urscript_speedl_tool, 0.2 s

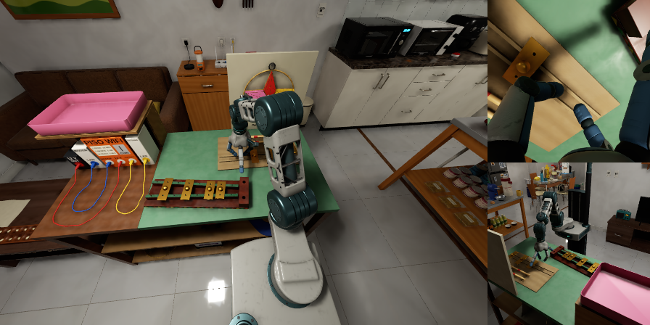R -19 638 596, -1 100 5, -100 0 -8, 28, tips 0 -23 158, 124 0 138, 0 24 157, -124 0 138. Base. Camera 726, 0 77 64, 100 0 0

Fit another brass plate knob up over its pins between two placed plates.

speedl(in_tool([-0.095, -0.216, 0.011, 0.02, 0.01, -0.07]), a=5)
rq_move(209)
set_thumb([0.000, 0.000, 0.000])
set_index([0.000, 0.000, 0.000])
set_middle([0.000, 0.000, 0.000])
set_ring([0.000, 0.000, 0.000])
set_base([0.000, 0.000, 0.00])
